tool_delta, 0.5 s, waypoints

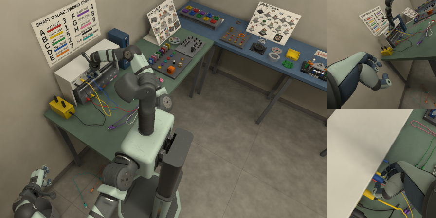R -411 1026 1033, -67 69 -29, 42 67 61, 14, tips 14 21 90, 14 58 91, 5 36 62, -9 33 55. L -440 1006 367, 12 91 39, 34 33 -88, 14, tips 14 -21 90, 14 -58 92, 5 -37 62, -8 -34 56. Base. Camera 2106, 7 79 62, 100 -8 0

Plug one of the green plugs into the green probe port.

R468498459499498495499t500500500i500501500m500500500r500501500 L501500500500500500499t500500500i500500500m500500500r500500500 B500500500
